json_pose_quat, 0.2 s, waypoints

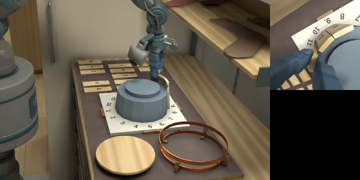R 639 -38 137, 6 8 -100, -65 -75 -10, 8. Base. Camera 347 -1234 701, 16 87 -46, 99 -15 5
{"arm": {"position": [0.639, -0.038, 0.137], "rotation": [0.047, -0.936, 0.347, -0.016], "gripper": 0.008}, "base": [0.000, 0.000, 0.000]}

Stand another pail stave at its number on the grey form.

{"arm": {"position": [0.637, -0.042, 0.126], "rotation": [0.046, -0.936, 0.347, -0.020], "gripper": 0.000}}
